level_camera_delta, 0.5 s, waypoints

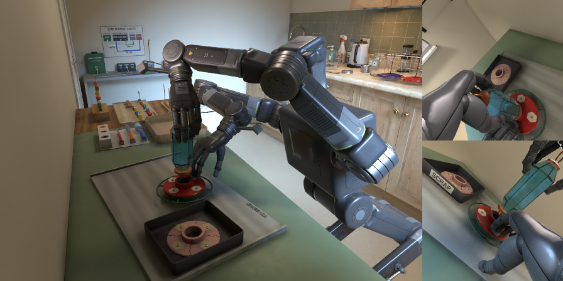R -22 438 828, -24 95 -23, -68 -33 -65, 69, tips 15 5 125, 21 88 126, 4 90 125, -12 89 122, -26 87 110. L -90 284 770, 0 100 -1, -17 1 98, 51, tips 15 -15 124, 21 -82 126, 4 -81 126, -13 -75 122, -28 -76 109. Base. Camera 1332, -1 37 93, 100 2 0

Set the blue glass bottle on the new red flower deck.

R500505500502500498499t500500500i500501500m501497502r500500500l499504499 L500505499500497500485t501479496i499515498m500508499r500500500l500500500 B500500500
